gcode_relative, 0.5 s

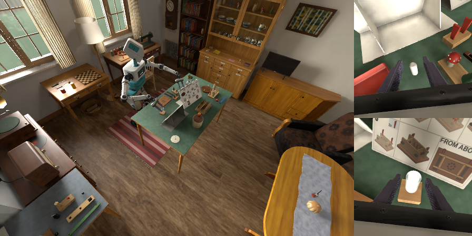R 599 -324 91, 76 2 -65, 3 -100 0, 66. L 702 253 59, 56 -55 -62, -70 -72 0, 54. Base. Camera 1185 -1623 1589, -17 62 -76, 94 33 6

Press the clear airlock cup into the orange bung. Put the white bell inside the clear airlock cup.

T1 G91 G1 X0.4 Y-0.1 Z0.1 A0.0 B0.0 C0.0 S1.1
T2 G91 G1 X-0.2 Y0.0 Z0.0 A0.0 B0.0 C0.0 S0.0
